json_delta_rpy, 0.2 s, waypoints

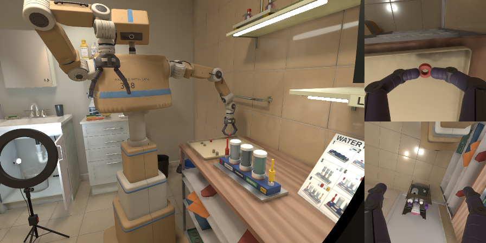R 293 -186 1235, 0 0 -100, 0 100 0, 126, tips 0 -74 146, 0 74 147. L 52 716 834, 1 0 -100, 28 96 0, 15, tips 0 16 129, 0 -16 130. Base. Camera 1134 -348 1286, -84 50 -22, 51 86 -2

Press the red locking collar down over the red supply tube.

{"right": {"position": {"x": -0.1, "y": -0.2, "z": 0.1}, "rotation": {"roll": 0.1, "pitch": 0.0, "yaw": 0.0}, "index": {"index_x": 0.0, "index_y": -0.1, "index_z": 0.0}}, "left": {"position": {"x": 4.5, "y": -3.9, "z": 2.0}, "grip": 0.00, "thumb": {"thumb_x": 0.0, "thumb_y": -4.1, "thumb_z": -2.2}, "index": {"index_x": 0.0, "index_y": 8.0, "index_z": -4.0}}}
